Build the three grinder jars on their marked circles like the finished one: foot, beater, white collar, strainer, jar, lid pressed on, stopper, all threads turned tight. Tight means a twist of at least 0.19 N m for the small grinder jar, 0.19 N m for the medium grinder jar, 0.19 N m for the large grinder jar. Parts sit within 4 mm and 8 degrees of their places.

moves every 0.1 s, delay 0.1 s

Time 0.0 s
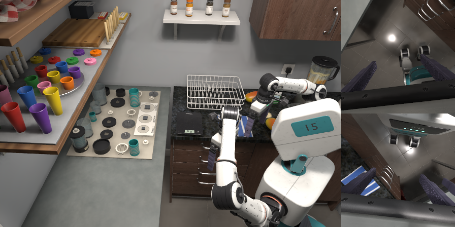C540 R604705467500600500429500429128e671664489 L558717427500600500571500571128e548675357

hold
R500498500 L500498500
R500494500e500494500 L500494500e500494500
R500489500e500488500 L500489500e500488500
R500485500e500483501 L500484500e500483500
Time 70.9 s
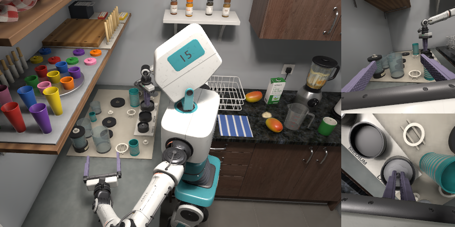C540 R460764591499600499437500578011e535683591 L421731444480500598598500520128e471688328

R500500500500501500509
hold
hold
hold
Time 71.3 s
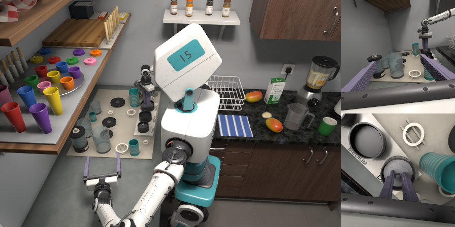C540 R460764591499600499438500578020e535683591 L421731444480500598598500520128e471688328

hold
hold
R501486501
R501474504
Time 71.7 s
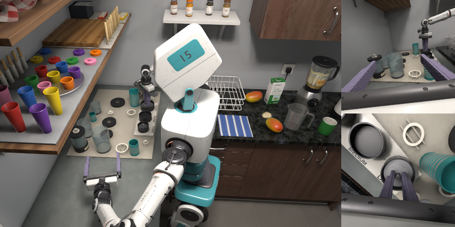C540 R460764591499600499438500578020e535683591 L421731444480500598598500520128e471688328

R503474516e503493500
R506481530501500499510e502494500
R508492543e501498500
R510502549
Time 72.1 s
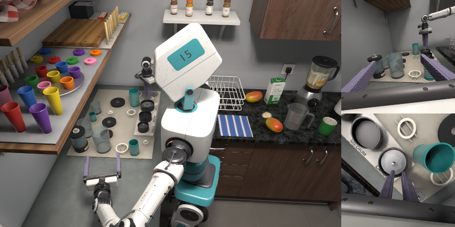C540 R462754600499600500438500578020e537681591 L421730444480500598598500520128e471687328

R510509551
R510512551
R509515549
R508516545
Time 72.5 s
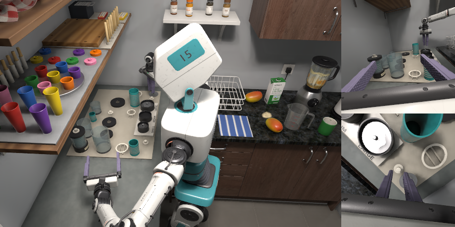C540 R466758623500600499438501578030e535682591 L421731444480500598598500520128e471687328

R506516536502499500500
R505515525
R502510513
hold
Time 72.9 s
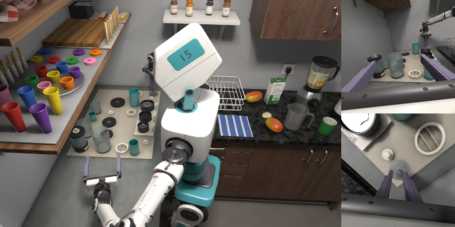C540 R469764637500600500437500578030e527685590 L421731444480500598598500520128e471687328

hold
hold
hold
hold
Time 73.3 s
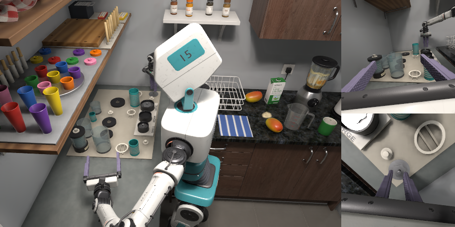C540 R469765637500600501437499578030e527685590 L421731444480500598598500520128e471687328

hold
R499500500
hold
hold
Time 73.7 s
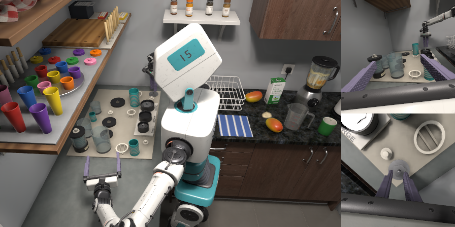C540 R468765637500600501437499578030e526685590 L421731444480500598598500520128e471687328

hold
R499507501500502499500
R498513501499503499500
R498515501
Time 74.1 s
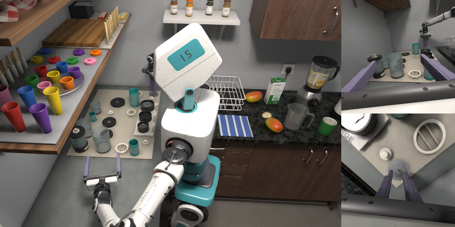C540 R468767637501600500439500579030e525686590 L421731444480500598598500520128e471687328

R499514501
R500510500
R500506500500500500478
R500502500500499500500
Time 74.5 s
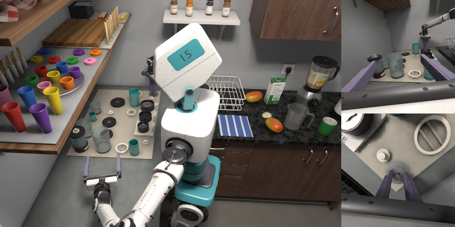C540 R468772637501600500439501579030e522688589 L421731444480500598598500520128e471687328

R500501500500497500500
R500500500
hold
hold
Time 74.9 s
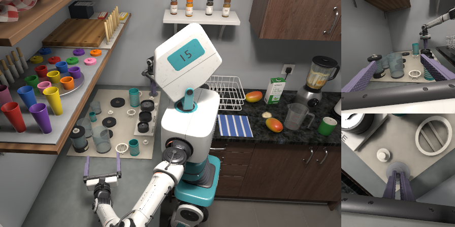C540 R468772637501600500437501578011e522689589 L421731444480500598598500520128e471687328

hold
hold
R500487498e506490501
R499473495
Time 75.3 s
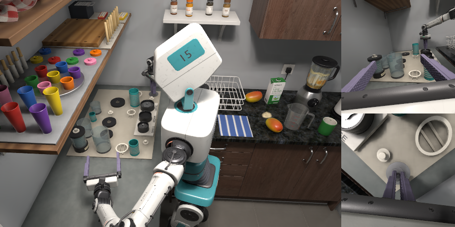C540 R468772637501600500437501578011e522689589 L421731444480500598598500520128e471687328

R498465485
R497464472
R496470462
R494478456
